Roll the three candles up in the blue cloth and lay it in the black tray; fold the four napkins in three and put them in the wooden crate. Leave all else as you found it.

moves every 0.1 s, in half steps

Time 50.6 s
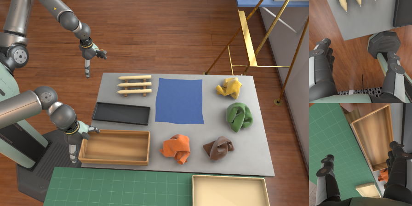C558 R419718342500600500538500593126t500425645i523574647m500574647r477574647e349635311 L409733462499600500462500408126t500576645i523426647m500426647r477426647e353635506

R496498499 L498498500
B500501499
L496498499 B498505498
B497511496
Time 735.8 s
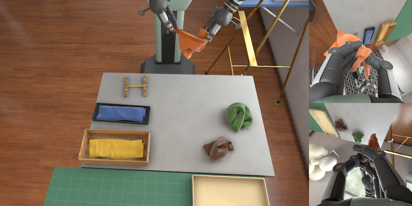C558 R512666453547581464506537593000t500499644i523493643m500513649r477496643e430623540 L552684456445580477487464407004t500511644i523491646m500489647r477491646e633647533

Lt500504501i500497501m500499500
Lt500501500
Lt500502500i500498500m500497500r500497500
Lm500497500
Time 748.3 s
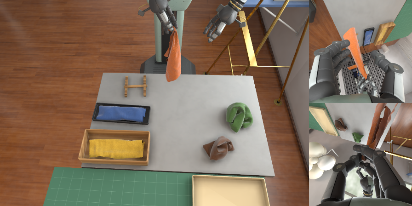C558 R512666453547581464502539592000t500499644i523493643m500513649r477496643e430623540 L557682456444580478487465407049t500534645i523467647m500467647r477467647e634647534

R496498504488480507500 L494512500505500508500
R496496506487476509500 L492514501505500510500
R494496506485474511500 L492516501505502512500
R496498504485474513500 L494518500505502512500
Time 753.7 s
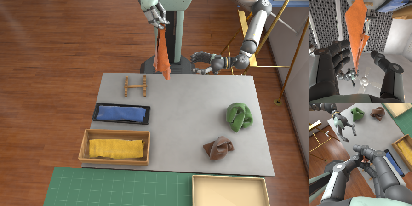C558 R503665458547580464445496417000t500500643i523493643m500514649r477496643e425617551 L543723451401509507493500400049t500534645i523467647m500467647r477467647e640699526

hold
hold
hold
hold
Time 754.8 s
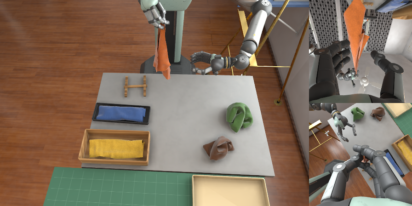C558 R503665458548581465446495416000t500500643i523493643m500514649r477496643e425617551 L542723451401509506493500400049t500534645i523467647m500467647r477467647e640699526

R496498506494482502500 L486498499t500497500i500502500m500502500r500502500
R496500506494476502500 L482498495500504502500t500499500m500501500r500501500
R497500508492472503500 L480498495500504502500t500498500m500501500r500501500
R497498510490468503500 L480498495500504502500t500493498i500504499m500504499r500504499
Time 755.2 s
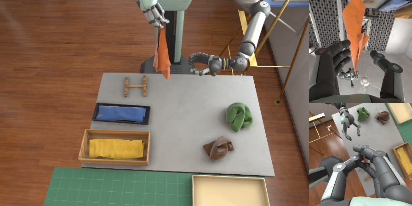C558 R503665459551580469461490409000t500500643i523493643m500514649r477496643e423618551 L539723450401508509491500400046t500533645i523469647m500469647r477468647e638700523

R495498512490466505500 L480496495500504502500t500498500i500502500m500503500r500503500
R495498510490468505500 L478498495500504502500t500496500i500503500
R499498508492468505500t500512493 L478498493500504502500t500500501i500500501
R499500508492468505500 L480498495500504500500t500499500i500501500
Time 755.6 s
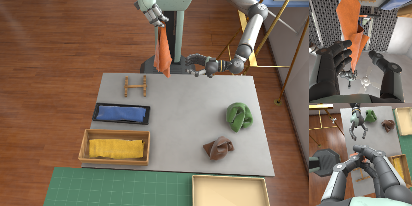C558 R502665461555580477485482403000t500501643i523493643m500514649r477496643e423618551 L535722449401506512488500401040t500529645i523472647m500471646r477471647e634701520

R497500508492470503500 L482498495500504500500t500494498i500504499m500504499r500504499
R497498510492474503500 L484498497500502502500t500499500i500503500m500503500r500503500
R497498508494480502500 L486498499500502502500t500497500i500502500m500501500r500501500
R498498506496486502500 L490498499t500502501
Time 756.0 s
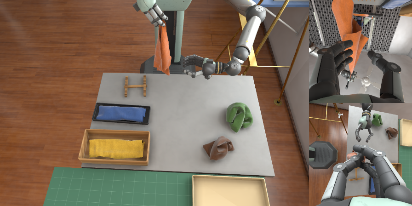C558 R502665463557580483505477403000t500501643i523493643m500514649r477496643e427616553 L531722447401505515485500401035t500527644i523474646m500474646r477473646e630701517

R498498504498492500500 Lm500500501r500501500
Lr500501500
Lt500501500m500501500
hold
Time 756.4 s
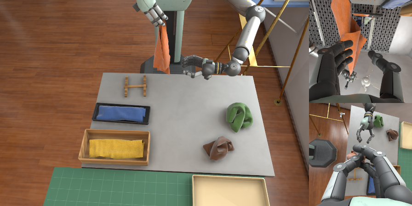C558 R502665463557580485508476403000t500501643i523493643m500514649r477496643e428615553 L531722447401505515485501401036t500528645i523474646m500473647r477474646e630701517

hold
hold
hold
hold
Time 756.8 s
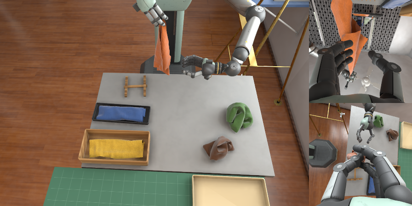C558 R502665463557580485508476403000t500501643i523493643m500514649r477496643e428615553 L531722447401505515485501401036t500528645i523474646m500474647r477474646e630701517

hold
hold
hold
hold
hold
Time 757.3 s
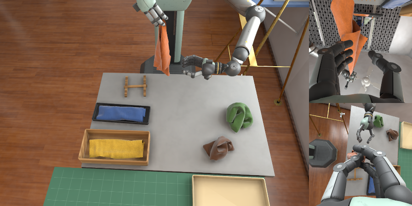C558 R502665463557580485508476403000t500501643i523493643m500514649r477496643e428615553 L531722447401505515485501401036t500528645i523474646m500474647r477474646e630701517

R498498502502506500500
R498498502506512498500
R498498502512516497500
R498498500516522495500
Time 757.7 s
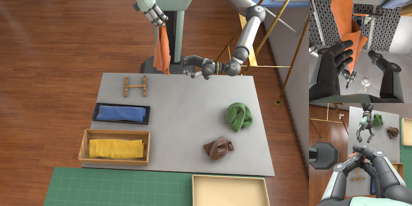C558 R502665463557581484501481402000t500501643i523493643m500514649r477496643e427615553 L531722447401505515485500401036t500528645i523474646m500474647r477474646e630701517

R498498498518528495500
R498498500518530495500 L498498502
R498498500518530495500
R498498500520530495500
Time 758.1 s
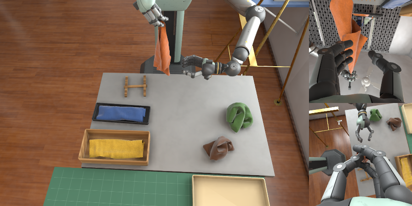C558 R502665462557580483482493402000t500501643i523493643m500515649r477496643e426616552 L531722447401505515485501401036t500528645i523474646m500474647r477474646e630701517

R500496500520532493500
R500496500520532493500
R498498500520530495500
R498498500520530495500e495514480
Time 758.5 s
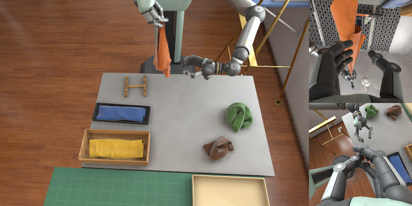C558 R502664461557580482457511410000t500501643i523493643m500515649r477496643e425617551 L531722447401505515485501401036t500528645i523474646m500474647r477474646e630701517

R498498500520532493500
R496496498520532493500
R498496500520530495500
R498498500520530495500
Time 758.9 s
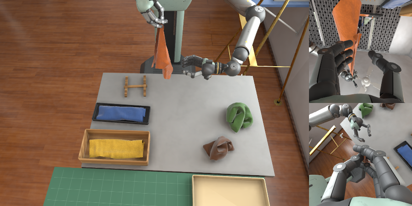C558 R502664461557580481440524424000t500501643i523493643m500515649r477496643e423620549 L531722447401505515485501401036t500528645i523474646m500474647r477474646e630701517

R500498500520530493500
R498498500520530493500
R496498500520532495500
R498498500518532495500
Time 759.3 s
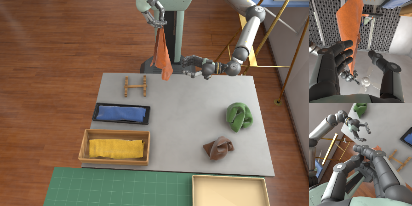C558 R501664460556581480425539447000t500502643i523493643m500515649r477496643e423621547 L531722447401505515485501401036t500528645i523474646m500474647r477474646e630701517

R498496500518530493500
R498496500520530493500
R496498498520532493500
R498498498520532493500
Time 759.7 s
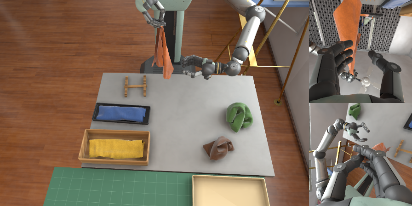C558 R501664459555580479418549472000t500502643i523493643m500515649r477496643e422622546 L531722447401505515485501401036t500528645i523474646m500474647r477474646e630701517

R496498500520530493500
R498498500518530493500
R498498498518532493500
R496498500520530493500
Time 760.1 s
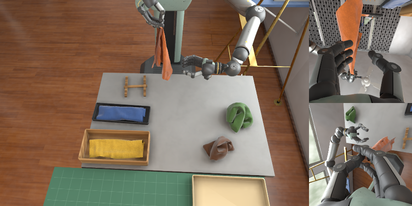C558 R501664458555580477417556499000t500502643i523493643m500515649r477496643e422623544 L531722447401505515485501401036t500528645i523474646m500474647r477474646e630701517

R496498500520530493500
R496498498519532491500
R498498498517530491500
R496500500518530493500
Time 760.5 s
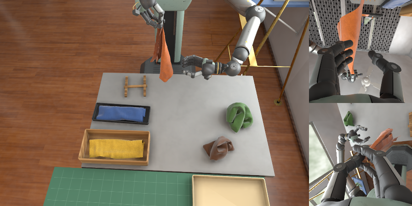C558 R500664458555580476424560526000t500502643i523493643m500515649r477496643e421625543 L531722447401505515485501401036t500528645i523474646m500474647r477474646e630701517

R496500500520530493500
R496498500519530491500
R496498500517532491500
R496498498518532493500
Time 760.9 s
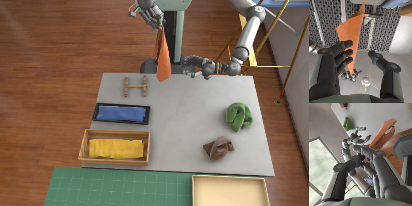C558 R500664457554580475437559551000t500502643i523493643m500515649r477496643e420626541 L531722447401505515485501401036t500528645i523474646m500474647r477474646e630701517

R496498500520530493500
R496498500519530491500
R496500500517532491500
R496500500518530493500
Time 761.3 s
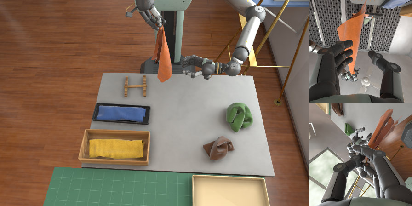C558 R499664456554580474453554570000t500502643i523493643m500515649r477496643e420628540 L531722447401505515485501401036t500528645i523474646m500474647r477474646e630701517

R498498502512518495500
hold
hold
hold
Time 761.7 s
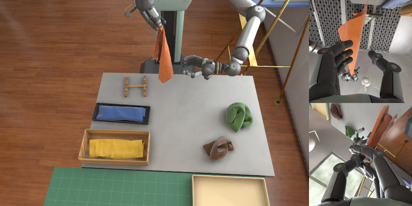C558 R499664456553581474462550578000t500502643i523493643m500515649r477496643e421628539 L531722447401505515485501401036t500528645i523474646m500474647r477474646e630701517

hold
R498500502506512496500
R496500500513526491500
R496500500517530489500
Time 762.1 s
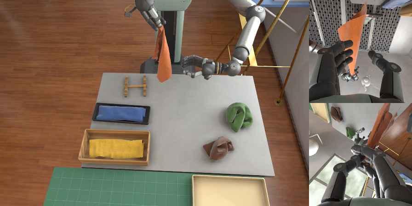C558 R499664456553580473471547583000t500502643i523493643m500515649r477496643e420629539 L531722447401505515485501401036t500528645i523474646m500474647r477474646e630701517

R496500502519530489500
R498500502519530491500
R498498502519530491500
R498498504517530491500
